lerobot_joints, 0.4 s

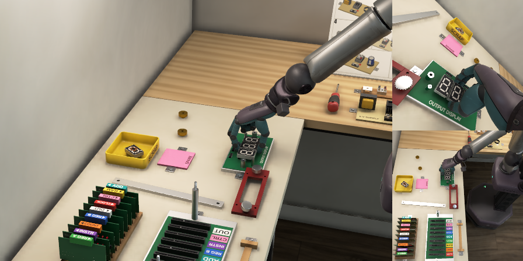R joints -22 15 -3 119 -27 9 32, 496 147 27, 2 -1 -100, 98 21 2, 38, tips 14 17 124, 23 70 125, 6 69 124, -10 43 56, -22 42 51. Torso joints 544. Base. Camera 2 1535 898, 37 -79 -49, -90 -43 2
{"j1.pos": -21.6, "j2.pos": 15.5, "j3.pos": -3.1, "j4.pos": 119.0, "j5.pos": -27.5, "j6.pos": 8.9, "j7.pos": 32.4, "grip.pos": 39, "thumb_x.pos": 14.4, "thumb_y.pos": 16.7, "thumb_z.pos": 124.1, "index_x.pos": 22.9, "index_y.pos": 69.6, "index_z.pos": 124.9, "middle_x.pos": 6.0, "middle_y.pos": 69.1, "middle_z.pos": 124.2, "ring_x.pos": -9.9, "ring_y.pos": 42.6, "ring_z.pos": 55.7, "little_x.pos": -21.8, "little_y.pos": 41.6, "little_z.pos": 50.8, "t1.pos": 544.5, "forward.pos": 0.0, "left.pos": 0.0, "turn_left.pos": 0.0}

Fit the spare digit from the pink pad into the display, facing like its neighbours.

{"j1.pos": -19.8, "j2.pos": 14.8, "j3.pos": -1.2, "j4.pos": 118.9, "j5.pos": -26.3, "j6.pos": 10.4, "j7.pos": 30.8, "grip.pos": 24, "thumb_x.pos": 17.4, "thumb_y.pos": 52.0, "thumb_z.pos": 114.2, "index_x.pos": 21.6, "index_y.pos": 54.1, "index_z.pos": 121.1, "middle_x.pos": 6.0, "middle_y.pos": 53.1, "middle_z.pos": 119.2, "ring_x.pos": -10.4, "ring_y.pos": 42.2, "ring_z.pos": 55.7, "little_x.pos": -21.0, "little_y.pos": 40.8, "little_z.pos": 51.6, "t1.pos": 543.4, "forward.pos": 0.1, "left.pos": 0.0, "turn_left.pos": 0.0}
